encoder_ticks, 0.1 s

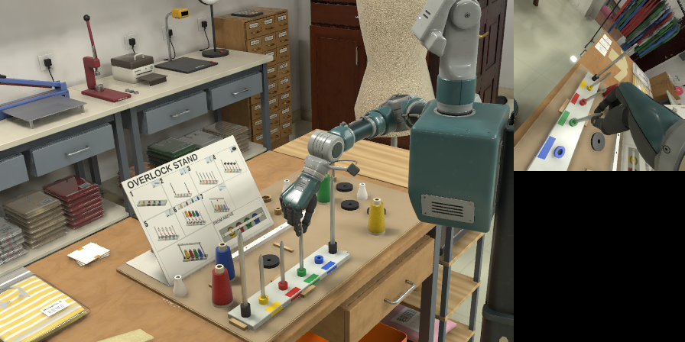R joints 66 52 -81 126 69 -51 -2, 411 -14 160, 8 1 -100, 26 96 3, 0, tips 16 35 124, 16 55 126, 6 45 63, -10 43 56, -22 42 51. Torso joints 768. Base. Camera -174 1250 941, 44 -80 -40, -89 -46 -6
2796,2634,1125,3478,2833,1463,2022,0,16,35,124,16,55,126,6,45,63,-10,43,56,-22,42,51,768,0,0,2048

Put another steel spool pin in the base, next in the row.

2795,2632,1124,3477,2829,1463,2025,0,17,50,120,18,40,120,6,45,63,-11,42,56,-22,42,51,768,0,0,2048
